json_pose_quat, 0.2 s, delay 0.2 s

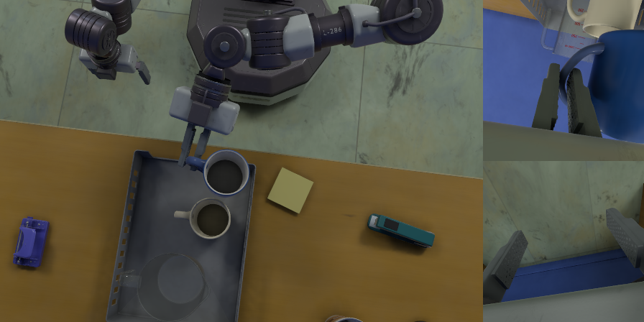R 442 -303 705, 0 0 -100, 0 100 0, 104. L 678 -88 922, 89 -20 -40, 21 98 0, 12. Camera 782 22 1695, -17 -2 -99, -12 99 0
{"right": {"position": [0.442, -0.303, 0.705], "rotation": [0.001, 0.000, -1.000, 0.000], "gripper": 0.104}, "left": {"position": [0.678, -0.088, 0.922], "rotation": [0.543, 0.090, 0.833, -0.059], "gripper": 0.012}}

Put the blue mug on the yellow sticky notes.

{"right": {"position": [0.442, -0.304, 0.705], "rotation": [0.000, 0.000, -1.000, 0.000]}, "left": {"position": [0.653, 0.002, 0.912], "rotation": [0.527, 0.222, 0.808, -0.137], "gripper": 0.000}}
